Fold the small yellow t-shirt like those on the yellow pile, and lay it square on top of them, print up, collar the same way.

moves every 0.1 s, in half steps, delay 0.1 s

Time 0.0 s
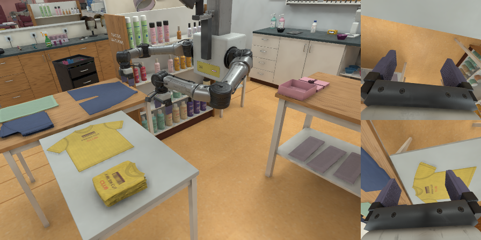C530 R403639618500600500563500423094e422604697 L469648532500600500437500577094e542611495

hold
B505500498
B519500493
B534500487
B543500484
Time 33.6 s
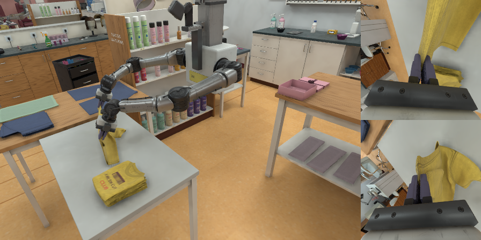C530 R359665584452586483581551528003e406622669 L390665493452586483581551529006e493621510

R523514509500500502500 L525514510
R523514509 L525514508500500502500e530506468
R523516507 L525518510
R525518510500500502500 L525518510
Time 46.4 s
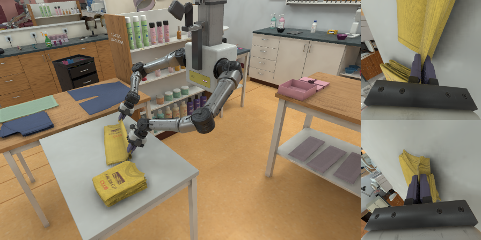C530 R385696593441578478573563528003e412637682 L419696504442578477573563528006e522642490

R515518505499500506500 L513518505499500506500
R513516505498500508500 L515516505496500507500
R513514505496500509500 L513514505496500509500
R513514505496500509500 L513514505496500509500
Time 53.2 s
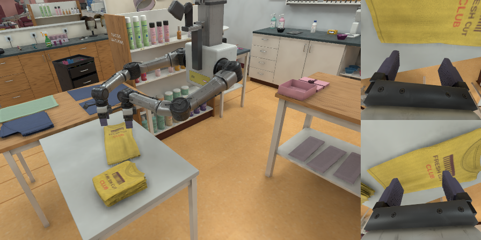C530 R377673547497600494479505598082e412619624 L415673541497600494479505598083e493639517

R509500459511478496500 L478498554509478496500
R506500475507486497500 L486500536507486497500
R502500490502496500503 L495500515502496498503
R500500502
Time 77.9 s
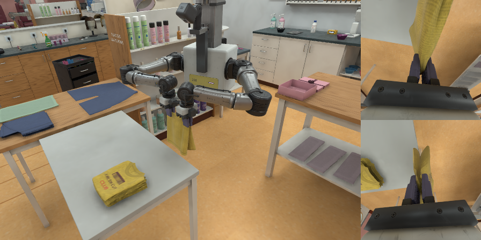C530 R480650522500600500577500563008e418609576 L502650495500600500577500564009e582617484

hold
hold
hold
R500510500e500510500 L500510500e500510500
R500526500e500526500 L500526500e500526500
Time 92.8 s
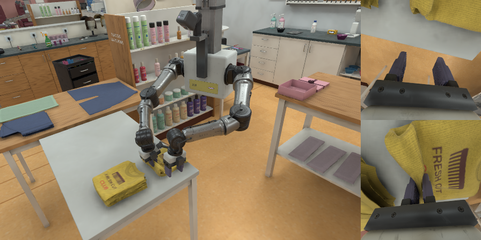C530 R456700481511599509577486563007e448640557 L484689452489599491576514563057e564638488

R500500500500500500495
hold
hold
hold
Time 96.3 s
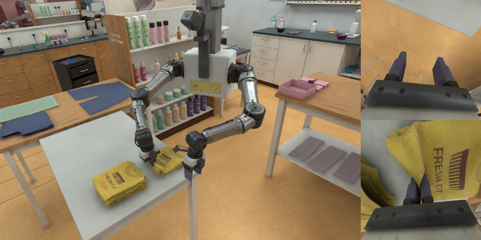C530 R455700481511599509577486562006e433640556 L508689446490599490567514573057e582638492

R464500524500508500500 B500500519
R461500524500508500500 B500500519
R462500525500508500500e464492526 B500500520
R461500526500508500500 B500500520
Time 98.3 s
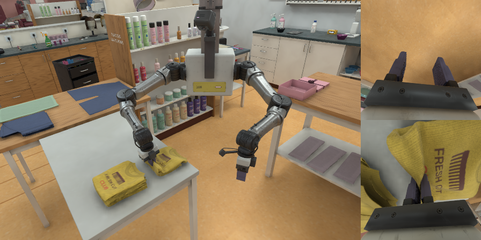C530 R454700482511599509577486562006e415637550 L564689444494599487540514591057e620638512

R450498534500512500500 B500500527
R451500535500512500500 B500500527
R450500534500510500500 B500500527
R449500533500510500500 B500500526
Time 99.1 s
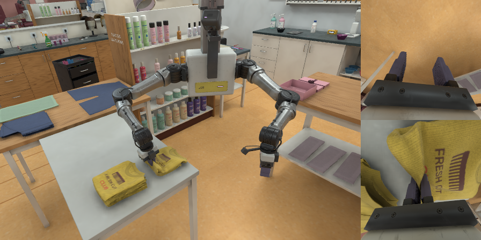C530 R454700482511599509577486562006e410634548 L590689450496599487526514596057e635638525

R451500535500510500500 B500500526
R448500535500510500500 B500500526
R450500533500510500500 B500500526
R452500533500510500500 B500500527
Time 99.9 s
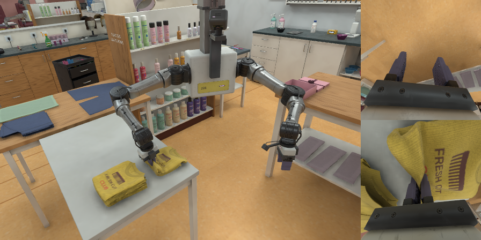C530 R454700482511599509578486561006e408631545 L616689459498599486511514598057e648638541

R454500534500508500500 B500500525
R453500533500510500500 B500500525
R454500532500510500500 B500500524
R454500531500510500500 B500500524
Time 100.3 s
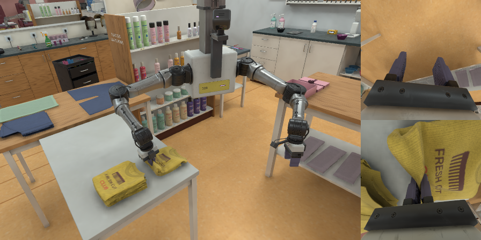C530 R454700483511599508578486561006e407628544 L627689465499599486504514599057e654638549

R455500530500510500500 B500500524
R455500529500510500500 B500500523
R456500528500508500500 B500500523
R458500529500508500500 B500500522
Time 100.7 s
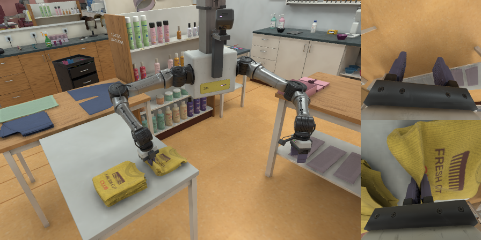C530 R453700482511599508578486561006e407625543 L637689471500599486497514599057e658638556

R460500528500508500500 B500500522
R459500528500508500500 B500500521
R461500527500508500500 B500500521
R462500526500508500500 B500500520
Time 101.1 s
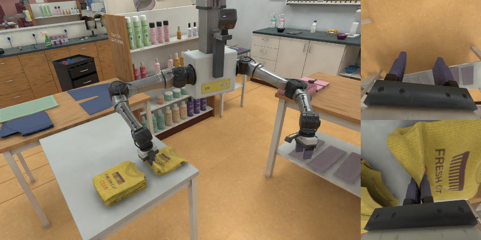C530 R453700483512599508577486562006e408622542 L646689478501599486490514599057e662638564

R464500526500508502500 B500500520
R464500523500508502500 B500500519
R465500523500508500500 B500500518
R467500522500508500500e485494529 B500500517
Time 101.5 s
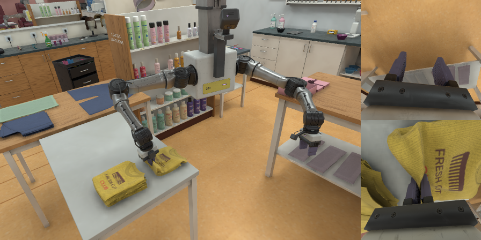C530 R453700483511599508578486561006e409618541 L654689484502599486485514598057e665638571

R467500522500508500500 B500500517
R468500520500506500500 B500500517
R470500520500506500500 B500500516
R472500519500506500500 B500500515
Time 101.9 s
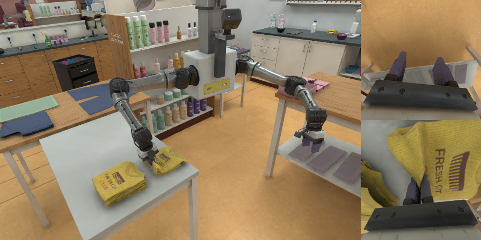C530 R453700483511599508578486561006e410616541 L661689490503599486479514597057e667638579

R474500519500506500500 B500500514
R474500517500504500500 B500500513
R476500515500504500500 B500500513
R476500515500506500500 B500500512
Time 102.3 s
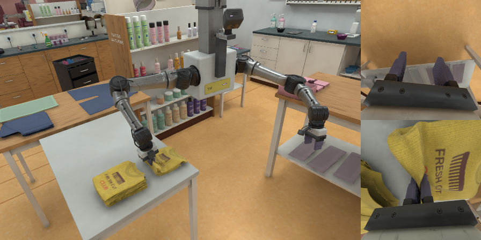C530 R453700483511599508578486561006e411614540 L666689495503599486476514596057e668638582

R480500515 B500500511
R480500513500504500500 B500500510
R482500511500504500500 B500500510
R484500511 B500500509
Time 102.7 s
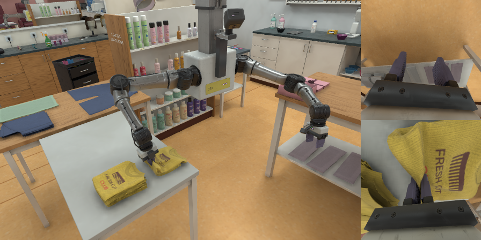C530 R453700483512599508578486561006e412612540 L670689499503599486473514595057e669638587

R486500510500502502500 B500500508
R486500510500504502500 B500500507
R488500508 B500500506
R489500506500502500500 B500500506
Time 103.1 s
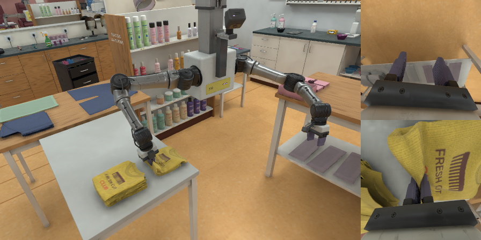C530 R453700483511599508578486561006e413611539 L672689502504599487471514595057e670638590

R491498504 B500500505
R493498505500502500500 B500500504
R495500503 B500500503
R495500503
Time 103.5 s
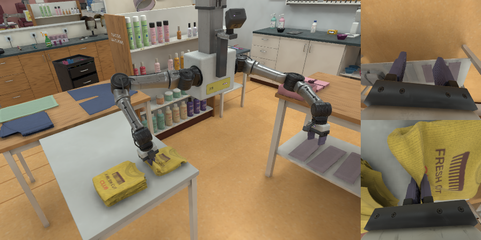C530 R453700483511599508578486561006e414610539 L674689504504599487469514594057e670638591

hold
hold
hold
hold
R500500500 E494499
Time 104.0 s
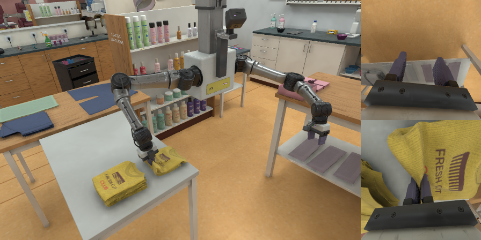C530 R453700483511599508578486561006e414610539 L674689504504599487469514594057e671638592

E472496
E440492
E405488
E380485
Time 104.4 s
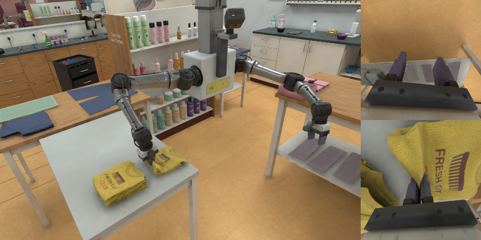C530 R453700483511599508578486561006e414610539 L674689504504599487469514594057e671638592

E369484
E374484
E397487
E432491
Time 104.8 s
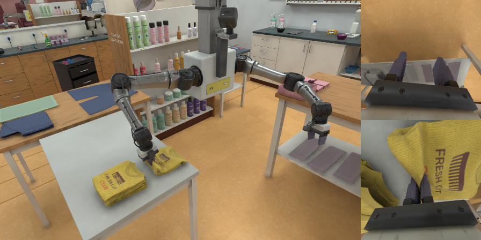C530 R453700483511599508578486561006e414610539 L674689504504599487469514594057e671638592

hold
hold
hold
hold
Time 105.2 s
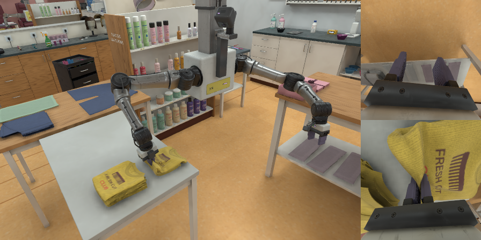C530 R453700483511599508578486561006e414610539 L674689504504599487469514594057e671638592

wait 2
R500482497502500499500
R503466493503498498500
R501456492502498496500
R501458492502498496500
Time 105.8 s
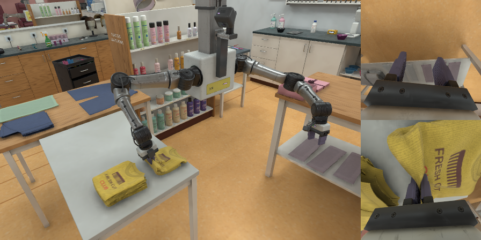C530 R453697482512599509577485561006e414609540 L674689504504599487469514594057e671638592

R500458493502500496500
R500458493505500497500
R497460492505498497500
R497460492
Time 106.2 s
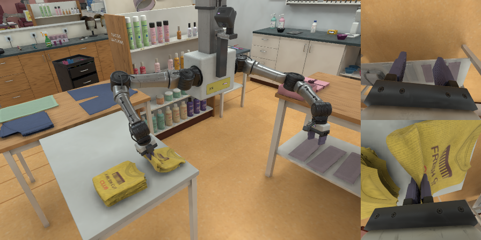C530 R453688481515598511577481561006e413608542 L674689504504599487469514594057e671638592

R497462492502500496500
R497462492
R494462492
R494462492502500499500
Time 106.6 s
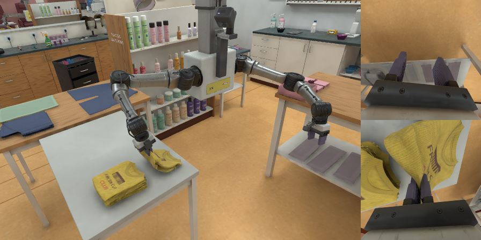C530 R452679479517598513576478561006e412607543 L674689504504599487469514594057e671638592

R494464492503498498500e498504504
R493464490e498508501
R493464490502500496500
R491464491
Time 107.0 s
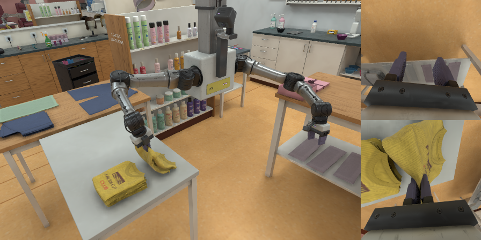C530 R451672477518597515575477562006e412607544 L674689504504599487469514594057e671638592

R489466491502500499500
R489468491502500499500
R494480495
hold
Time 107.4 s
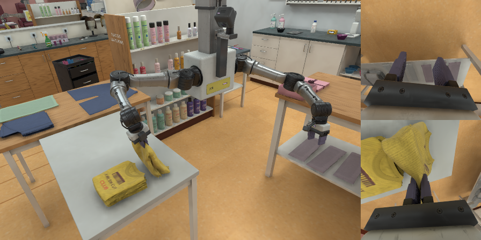C530 R449665476520597516575475561006e412607544 L674689504504599487469514594057e671638592

R500500500
hold
hold
hold
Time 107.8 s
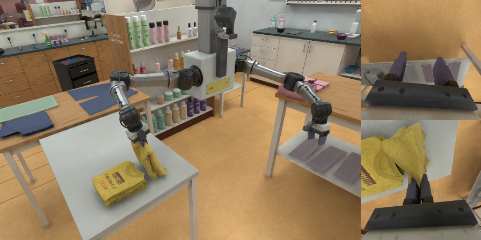C530 R449664475520597516575475561006e412607544 L674689504504599487469514594057e671638592

hold
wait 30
R495478496
R491458491498500501500
R486452488498500504500
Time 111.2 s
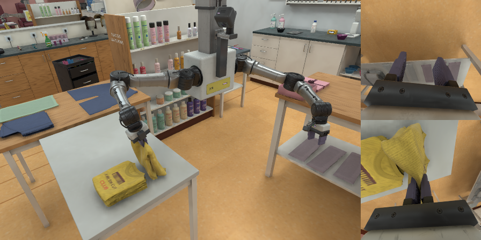C530 R449663475520597516575475561006e412607544 L674689504504599487469514594057e671638592

R485458486498500504500
R483470487498500504500
R482480486
R481492484498498501500
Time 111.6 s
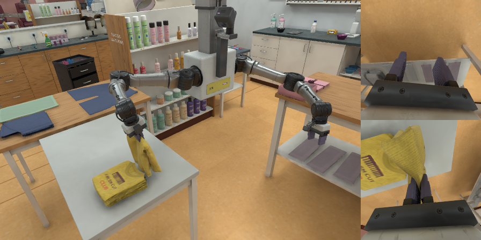C530 R446654472517597514576478561006e412606544 L674689504504599487469514594057e671638592

R479502481
R476508480498500501500
R472512478
R471514477
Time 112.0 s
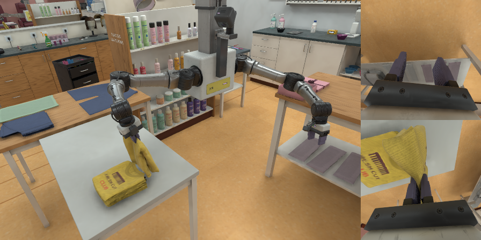C530 R441654469517598514575478562006e413607542 L674689504504599487469514594057e671638592

R473516475
R473518475
R472518478
R472518478
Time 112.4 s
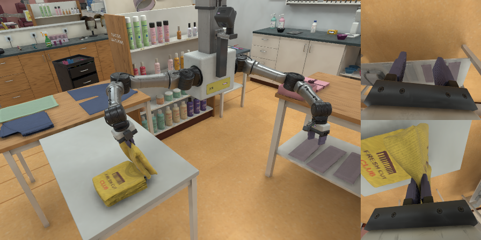C530 R435657464517598513576479562006e414608538 L674689504504599487469514594057e671638592

R472518478
R474522477500500503500
R475522479
R473524480498500501500
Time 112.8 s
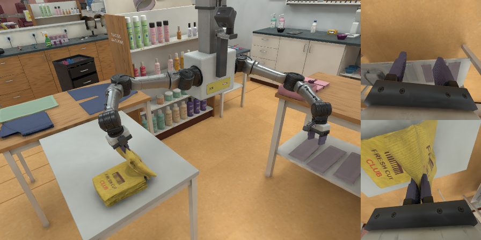C530 R430661459516598513576479562006e416609534 L674689504504599487469514594057e671638592

R473524480498500501500
R475526479
R475526479497500502500
R475528479
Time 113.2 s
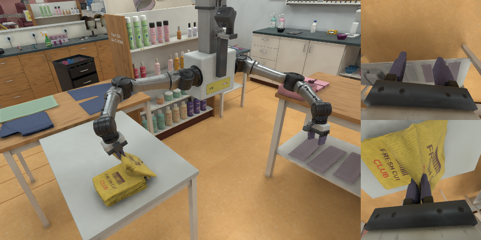C530 R424666455515598513576480562006e418611530 L674689504504599487469514594057e671638592

R474526481
R477524482500500503500
R479522481
R479522481498500504500
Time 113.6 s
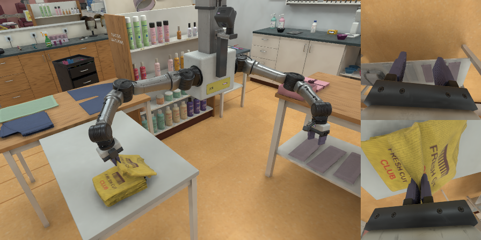C530 R419672451514598512576481562006e420614526 L674689504504599487469514594057e671638592

R477522482
R477522482495500503500
R480522482495500503500
R481520484496500505500
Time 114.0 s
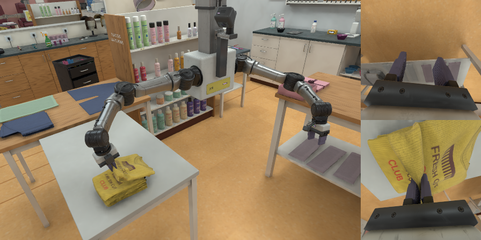C530 R415676447513599510576484562006e422616522 L674689504504599487469514594057e671638592

R481520484496500505500
R480520485496500505500
R481520484496500505500
R481520484
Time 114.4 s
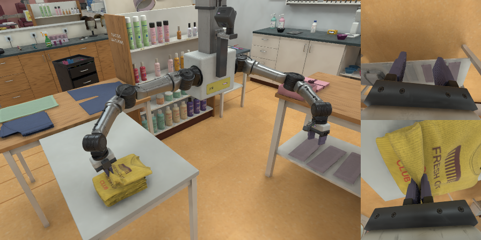C530 R411681444510599508577488563006e425618518 L674689504504599487469514594057e671638592

R483518487498500504500
R490512493
R495504496497500502500
hold
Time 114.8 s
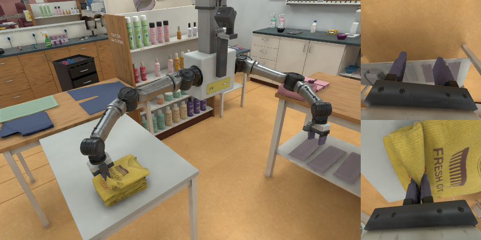C530 R408684442507600507577490563006e427621515 L674689504504599487469514594057e671638592

hold
hold
hold
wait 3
R493500493
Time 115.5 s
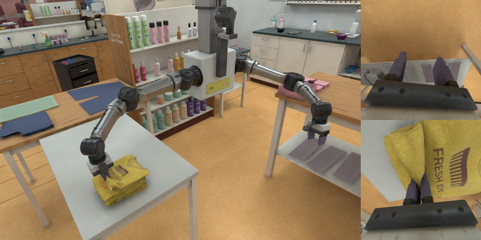C530 R408684441507600506577491563006e427621515 L674689504504599487469514594057e671638592

R486502488500500503500
R485502486
R486504488498500504500
R487504489
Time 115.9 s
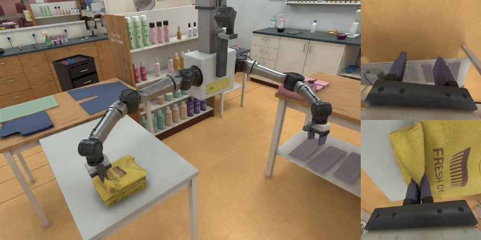C530 R405685439506600506577492563006e430623513 L674689504504599487469514594057e671638592

R489506491498500504500
R491508491
R491508494497500502500
R495506496
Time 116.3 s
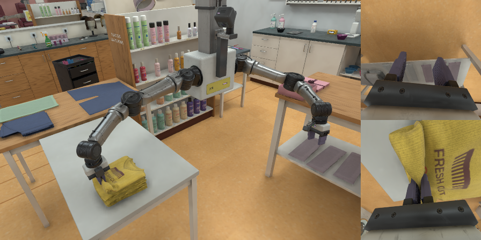C530 R403686438504600504577494563006e432625510 L674689504504599487469514594057e671638592

hold
hold
R499500498
hold
hold
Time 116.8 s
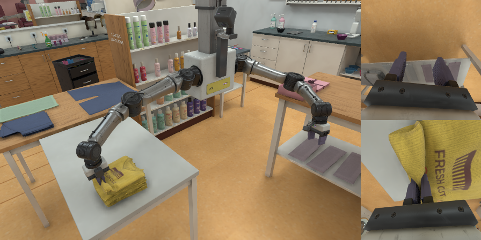C530 R403687437504600504577495563006e433625509 L674689504504599487469514594057e671638592

R500500500500500500515
hold
hold
hold
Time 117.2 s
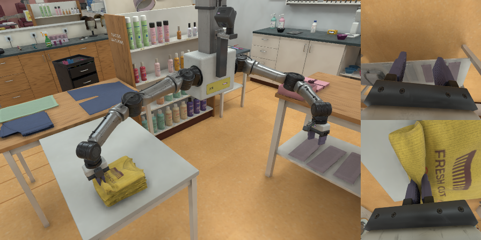C530 R403687437504600504577494563012e433625509 L674689504504599487469514594057e671638592

R499500498500500503508
R496496498494500509500
R494492495489498513508
R491490494486500515500
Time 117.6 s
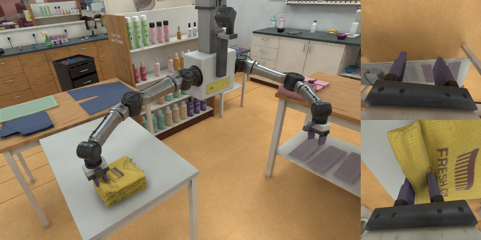C530 R403686437502600502577497563029e432624510 L674689504504599487469514594057e671638592

R491490491484500516509
R491490491486500518500
R493490493486500518508
R493490493486500518500
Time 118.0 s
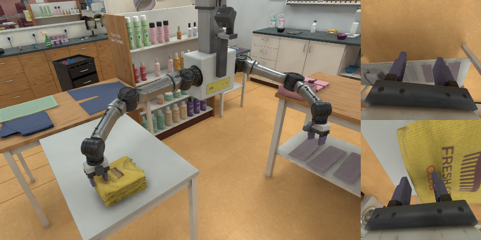C530 R401684435490599492577513563046e427620516 L674689504504599487469514594057e671638592

R489490495486500518509
R490490493486500518500
R493490493486500515500
R497494495490500510500
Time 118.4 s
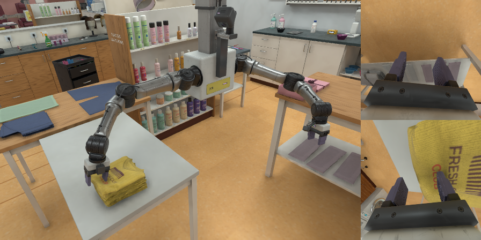C530 R399682434477596482574529561062e424617520 L674689504504599487469514594057e671638592

hold
hold
hold
R502478503503500498504
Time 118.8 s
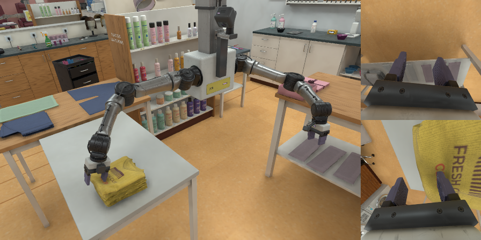C530 R398682434473594478573535559062e423616522 L674689504504599487469514594057e671638592

R505456507505500494508e493498510
R507446510505500494500
R508452514505500494513
R510460517505500494500
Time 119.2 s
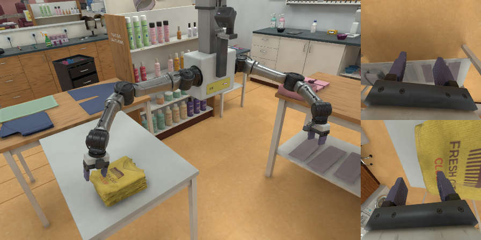C530 R399674435476595480574531560067e421615523 L674689504504599487469514594057e671638592

R514466520507500493500
R514474522505500494500
R513480525505500494504
R512484531505500494500
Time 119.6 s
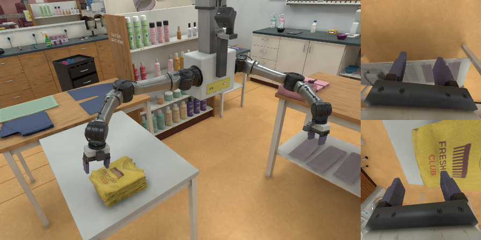C530 R402667439480597484575525561075e419613527 L674689504504599487469514594057e671638592

R513486535505500494500
R515486541505500494500
R515486546504500495503
R516486550505500494500
